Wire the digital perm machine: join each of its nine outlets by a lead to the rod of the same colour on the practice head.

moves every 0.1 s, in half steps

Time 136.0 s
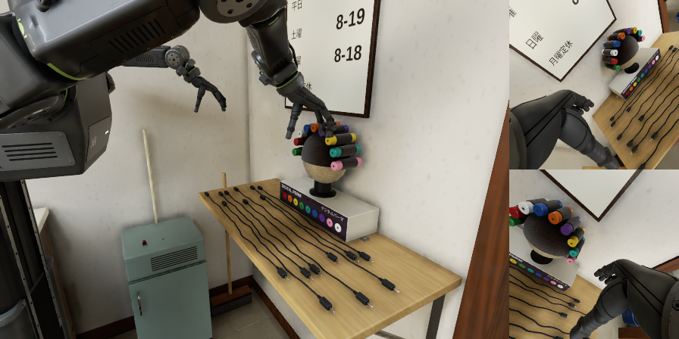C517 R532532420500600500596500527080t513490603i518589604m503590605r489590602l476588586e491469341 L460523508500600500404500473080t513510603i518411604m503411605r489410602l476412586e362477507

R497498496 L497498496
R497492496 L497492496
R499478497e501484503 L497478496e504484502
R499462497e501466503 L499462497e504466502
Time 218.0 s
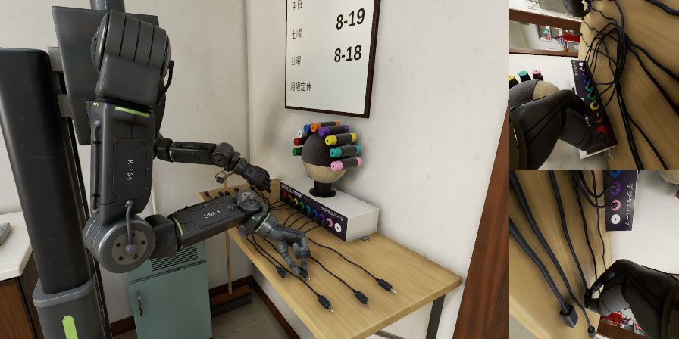C517 R526608393530573439590500544002t511528605i513549606m506537558r492534552l482533547e439566351 L507596491546574549427500568011t513477605i513443606m506464560r492466552l482467548e399553500

R501438498500484500500 L425504530502456501500l500500501
R501424503500476500500m500500497r500500498l500500498 L425504530502454501500r500500502l500500501
R503424508500466500500 L425504530502454501500m500500501
R505432512500460500500 L425504530502456501500
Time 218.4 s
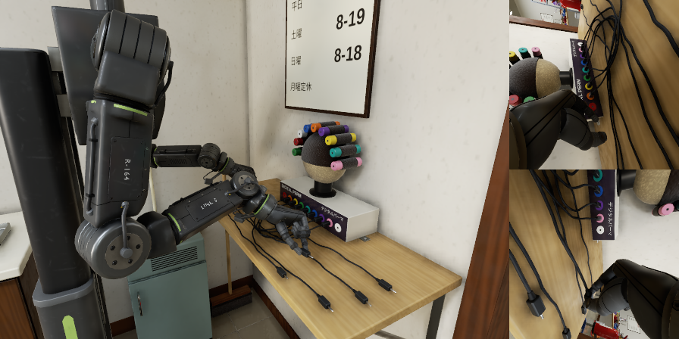C517 R527594395540573444582500558002t511529605i513549606m506537555r492534550l482533545e439565346 L493596498531574560411500546010t513477605i513445605m506464562r492466555l482467549e386556491

R509440513500456500500m500500498r500500498l500501498 L425504530502456501500r500500501
R512448517500456500500 L425504530502456501500
R511462519500456500500 L427504531502456501500
R512476521500456500500m500501499r499501499l500501499 L427504531502456501500
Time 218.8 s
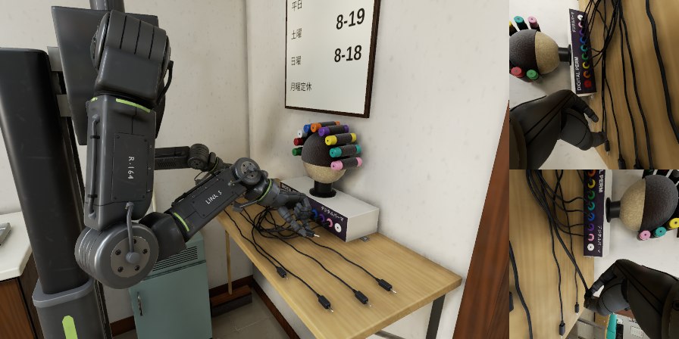C517 R529585399553573457563500578002t511529605i513549606m506537554r492534548l482534543e445563337 L480596505514573566402500521010t513477605i513445605m506464562r492467556l482467549e377558481

R513490524500456500500 L427504531502456501500
R514500527502456501500 L427504531502456501500
R515508528502456501500 L427504531502456501500
R515512528502456501500r500501499 L427504531500456500500
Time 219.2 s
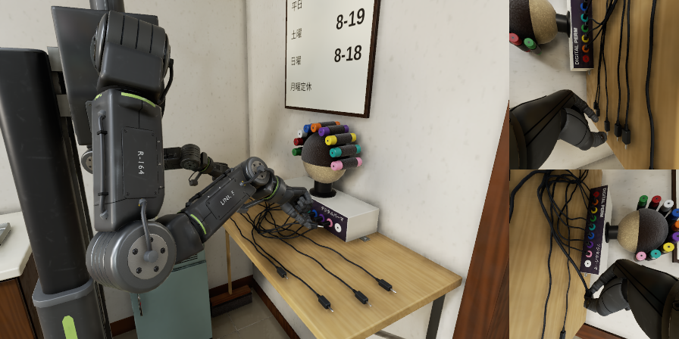C517 R532585406563573473539501592002t511529605i513549606m506538553r491534548l482535543e454560329 L466595511496573568400500494010t513477605i513445605m506464562r492467556l482467549e370558471

R515512528502456501500 L427504531500456500500
R514512529502456501500 L429506532502456501500
R514512529502454501500 L434512530502458501500
R517514529500454500500 L444520523502460501500
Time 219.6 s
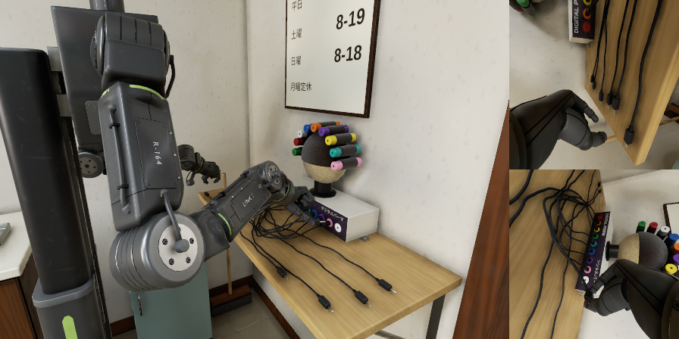C517 R535586413568573491513500599002t511529605i513549606m506538553r491535547l482535543e465556324 L454596518478573565405500468010t513477605i513445605m506464562r492467556l482467549e367558462

R520522528500456500500 L464532514500468500500
R520528528502456501500 L483540503499476502500
R520534528502456501500 L495532497499486502500
R522538527502454501500
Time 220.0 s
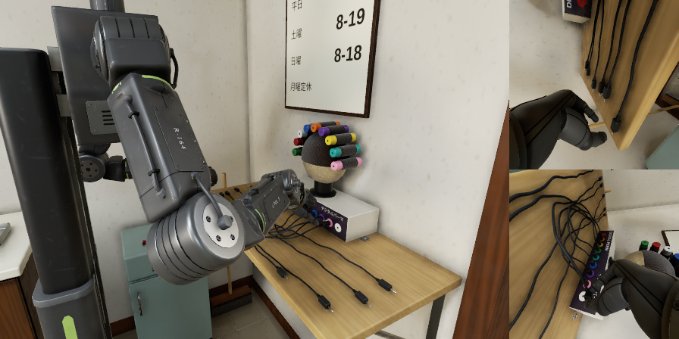C517 R538591419568573510485501599002t511529605i513549606m506538553r491535547l482535543e479549321 L450602519469573561411500455010t513477605i513445605m506464562r492467556l482467549e370559457

R524544528502454501500 L500506496502498501500
R529546528501456503500
R538548528501464503500
R547548526502472501500
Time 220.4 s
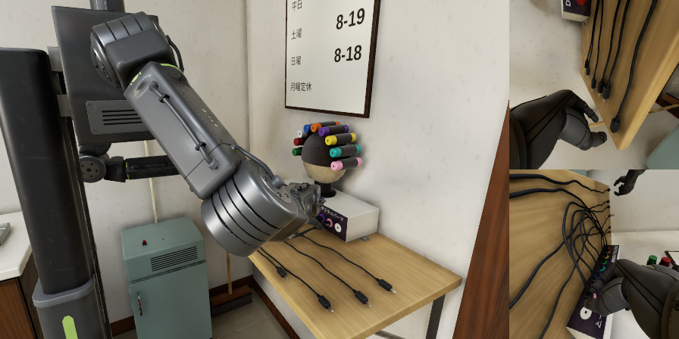C517 R543599426562574527461500592002t511529605i513549606m506538553r491535547l482535543e495540324 L450602519469573561411500455010t513477605i513445605m506464562r492467556l482467549e370560456

R546540520500482500500
R539530512
R522516504500496500500
hold
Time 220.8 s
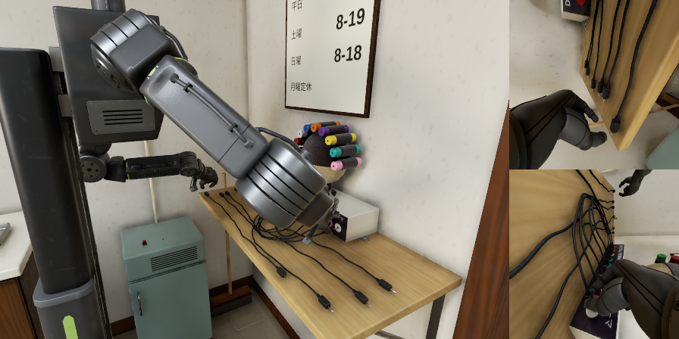C517 R550603429561573530455500589002t511529605i513549606m506538553r491535547l482535543e505535331 L450602519469573561411499455010t513477605i513445605m506464562r492467556l482467549e370560456

hold
hold
hold
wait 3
L499502493
